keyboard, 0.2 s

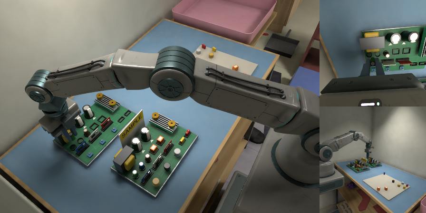R -335 692 488, 0 100 0, 59 0 81, 14. Base. Camera 774, -5 76 65, 100 6 0

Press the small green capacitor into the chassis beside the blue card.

> a7 f16 s6 x14
